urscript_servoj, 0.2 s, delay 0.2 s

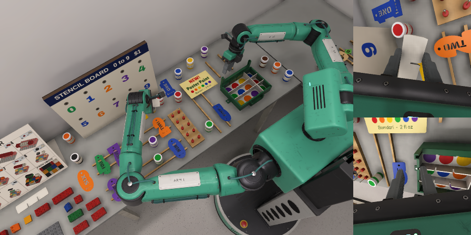R joints 84 35 -77 103 -81 85 -122, 557 -71 165, -8 32 -94, 15 -93 -33, 30. L joints 102 66 -105 101 102 -59 -88, 627 343 144, 29 -34 -89, -80 42 -42, 39. Torso joints 569. Base. Camera 4 526 1221, 40 -20 -89, -55 -83 -7
servoj([1.4650, 0.6153, -1.3429, 1.7934, -1.4187, 1.4805, -2.1307]) # right
rq_move(186) # right
servoj([1.7841, 1.1490, -1.8348, 1.7680, 1.7785, -1.0374, -1.5306]) # left
rq_move(165) # left
set_torso([0.569])
set_base([0.000, 0.000, 0.0000])

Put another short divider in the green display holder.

servoj([1.4567, 0.4293, -1.2629, 1.5330, -1.3199, 1.4304, -2.2975]) # right
servoj([1.7268, 1.1050, -1.7699, 1.9066, 1.7963, -0.8486, -1.6436]) # left
rq_move(188) # left
set_base([0.000, 0.000, 0.0004])
